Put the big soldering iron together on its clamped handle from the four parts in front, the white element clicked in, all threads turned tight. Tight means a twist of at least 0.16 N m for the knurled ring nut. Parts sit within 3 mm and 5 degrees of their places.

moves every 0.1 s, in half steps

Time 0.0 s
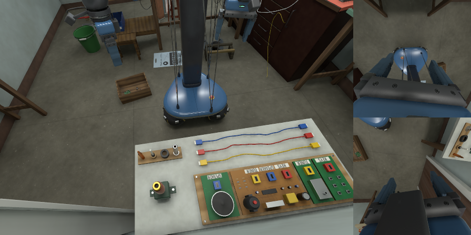C558 R436594377495599485547489412094e466561456 L546594396490599491401491509094e575561473

R500500500500500500481
R506502498497508499500
R516506492493522498475
R523510487488540496500
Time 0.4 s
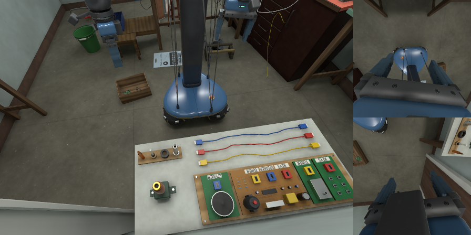C558 R438595376494598482535485408094e467561457 L546594396490599492401491509094e575561473

R528510483482558492469
R529510481478566487500
R528510483477566485474
R524508484478564482500
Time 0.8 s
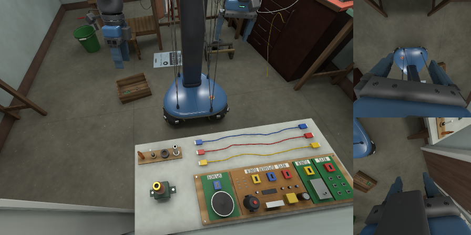C558 R444597372492595470486469406057e469561463 L546594396490599492401491509094e575561473

R522508485477564479494
R522510485476564477500
R524508484477564474494
R525508486478562470500
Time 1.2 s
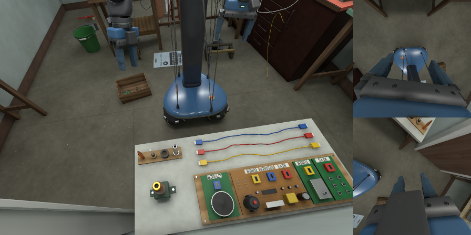C558 R449599368491590458438462432045e470561469 L546594396490599492401491509094e575561473

R525508486477560468494
R524508484477558466500
R524508484476556464493
R526508484477556462500
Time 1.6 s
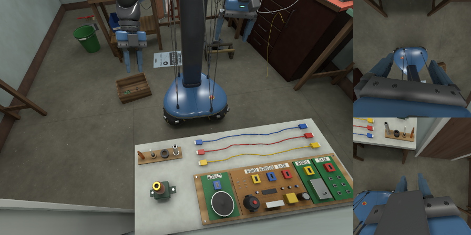C558 R455601365493584445407475473032e470561475 L546594396490599492401491509094e575561473

R530508482478554459494
R530510484481546462500
R527510488486534469500
R516506492493520481500
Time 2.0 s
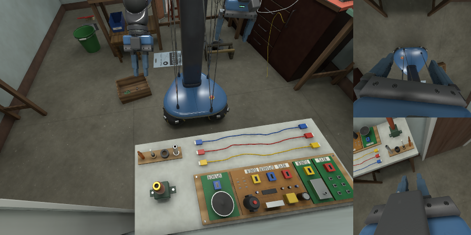C558 R461603361495578437400498505026e470560478 L546594396490599492401491509094e575561473

R507502495497508493500
hold
hold
hold
B502500500
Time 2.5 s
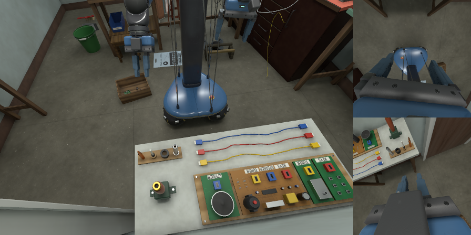C558 R462603361495577437400500507026e470560478 L546594396490599492401491509094e575561473

B507500500
R500500500 B513500500
B519501500
B525501500
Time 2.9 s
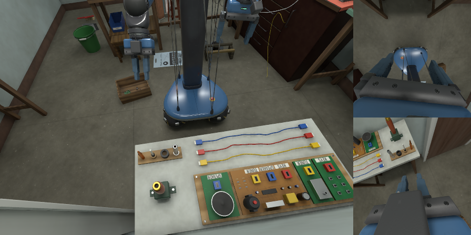C558 R462603355496577437400500507026e470560473 L546594390490599491401491509094e576561468

B530501500
B534501500
B536501500
B537501500
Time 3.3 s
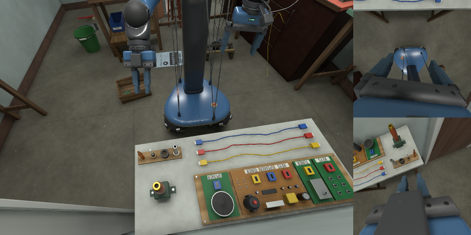C558 R465603339495577437400500507026e472560458 L549594374490599492401491509094e578561453

B536501499
B535501499
B533500500
B530500500
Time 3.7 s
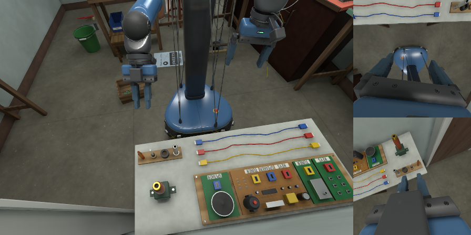C558 R467604324495577437400500507026e474560443 L551594359490599492401491509094e580561437

B526501500
B521501500
B515500500
B508500500
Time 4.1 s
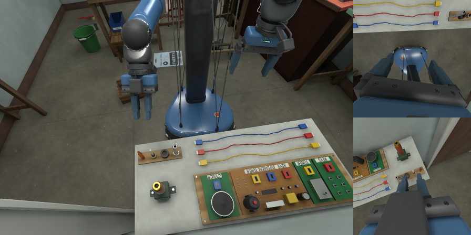C558 R468604315495578437400500507026e476560433 L552594350490599492401491509094e581561428

hold
hold
hold
hold
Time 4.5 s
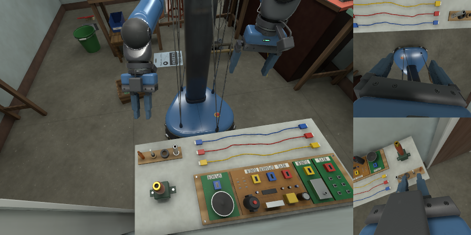C558 R468603316495577437400500507026e476560432 L552594351490599491401491509094e581561427

hold
hold
R499502498 L499502498
R500510500e500512500 L500510500e500512500
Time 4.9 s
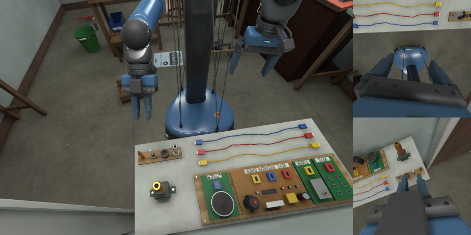C558 R468604315495577437400500507026e476560432 L552595350490599492401491509094e581561427

R501524502e500526500 L501524502e500526500
R501536502e500536500 L501536502e501536502
R500548500e500538500 L500548500e501540504
R500548500e500540500 L500548500e501540504
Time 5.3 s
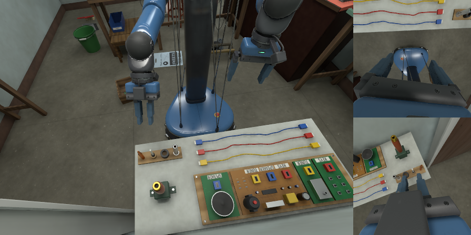C558 R468613316495577437400500507026e476567432 L552604350490599492401491509094e582569427

R500544500e500540500 L500544500e501540502
R500540500e500540500 L500540500e500540500
R500538500e500540500 L500536500e500540500
R500534500e500540500 L500534500e499540498
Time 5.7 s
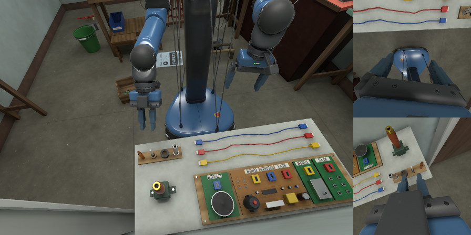C558 R468623315495577437400500507026e476576432 L552613350490599492401491509094e582578428

R500538500e500540500 L500540500e500540500
R500540500e500540500 L500540500e500540500
R500538500e500540500 L500538500e500540500
R500534500e500540500 L500534500e499540498
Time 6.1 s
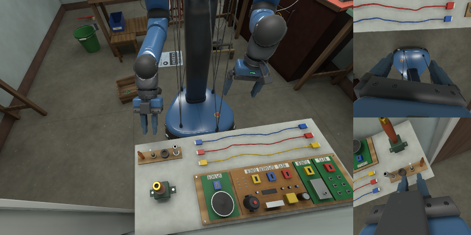C558 R468631315495577437400500507026e476585432 L552622350490599492401491509094e582587428

R500524500e500538500 L500524500e499538496
R500510500
hold
hold
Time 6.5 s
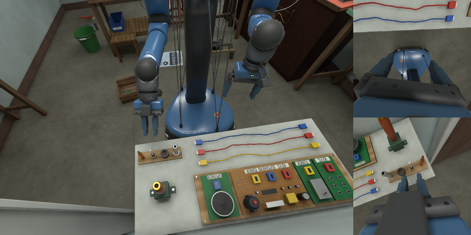C558 R468633315495577437400500507026e476590432 L552624350490599491401491509094e581591427

hold
hold
R500508489
R500516477
R500524460
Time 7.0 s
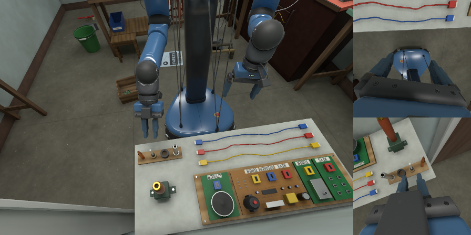C558 R468635313495577437400500507026e476590430 L552624350490599491401491509094e581591427

R501532446500498500500
R498532445
R497526452
R498520467
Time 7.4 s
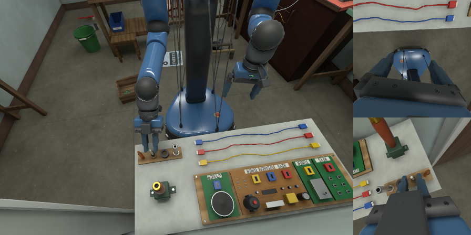C558 R467642301496577437400500506026e475591418 L552624350490599492401491509094e581591427

R499512481
R499504492 L499500503
R499500498
hold
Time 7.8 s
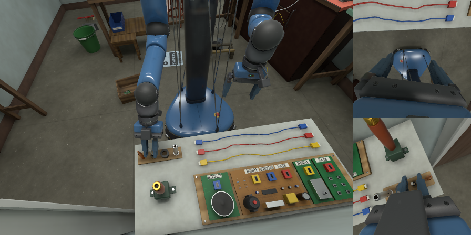C558 R467644298496577437400500506026e475591415 L552624350490599492401491509094e581591427

R500500500500500500474
hold
hold
hold
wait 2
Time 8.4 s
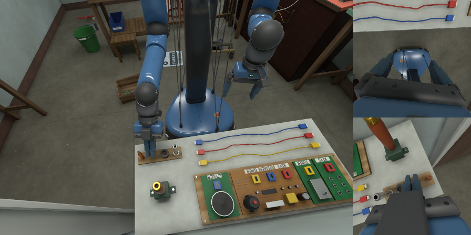C558 R467644298496577437400500506006e475591415 L552624350490599492401491509094e581591427

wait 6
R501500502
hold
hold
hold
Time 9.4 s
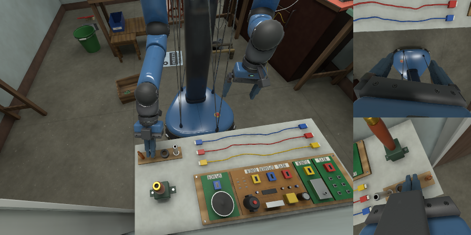C558 R467644298496577437400500506006e475591415 L552624350490599492401491509094e581591427

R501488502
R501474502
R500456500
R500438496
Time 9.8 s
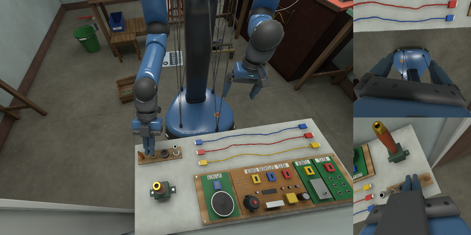C558 R467636298496577437400500506007e475591416 L552624350490599492401491509094e581591427

R506422481500498500500
R513416465500494500500
R518420451500494500500
R521428436500494500500
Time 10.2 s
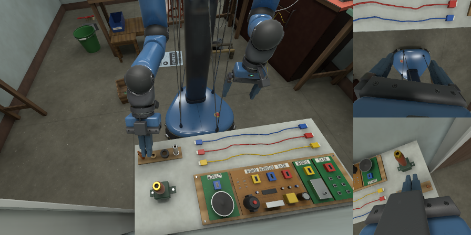C558 R470618290498577437400500503006e474591407 L552624350490599492401491509094e581591427

R525440426500494500500
R527454419500494500500
R528472421500494500500
R524488429
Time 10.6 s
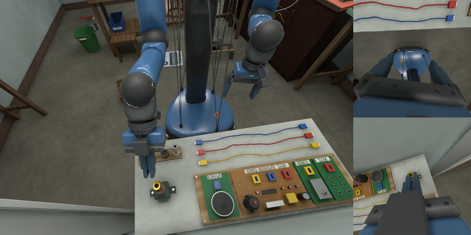C558 R476610272501578437400500498006e475587388 L552624350490599492401491509094e581591427

R517496449
R510498470
R506498487
R500498496
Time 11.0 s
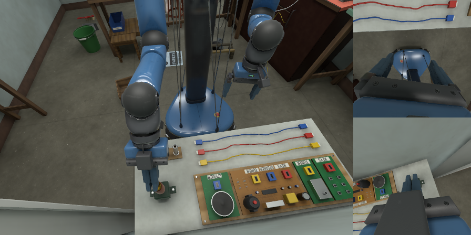C558 R478610266501577437400500498006e476584381 L552624350490599492401491509094e581591427

hold
hold
R501500502500498500500
hold
hold
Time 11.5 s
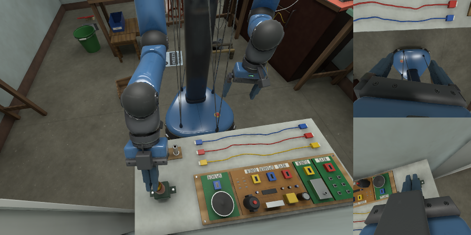C558 R478610266502577437400500497006e476584381 L552624350490599492401491509094e581591427

R500504500
R500508500
R500508500
R500510500
